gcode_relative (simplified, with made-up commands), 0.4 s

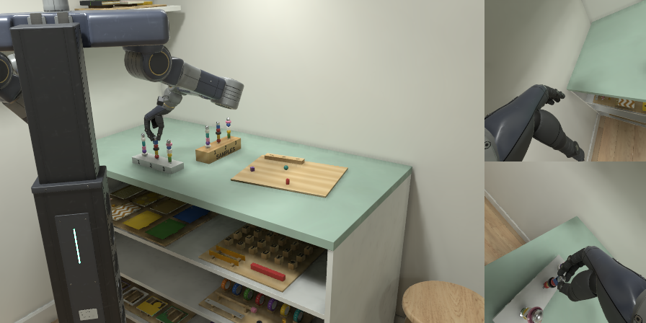R 525 -203 121, 0 -1 -100, 50 86 -1, 5, tips 14 37 125, 25 59 126, 7 56 125, -10 42 56, -22 41 51. L 495 182 246, 0 0 -100, -100 0 0, 96, tips 15 12 123, 21 -106 124, 4 -106 125, -13 -107 122, -28 -104 102. Base. Camera -1255 -245 683, 92 -15 -36, -17 -98 -2

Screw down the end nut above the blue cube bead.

T1 G91 G1 X-1.7 Y0.6 Z-0.5 A-0.1 B0.3 C-36.3 S0.0
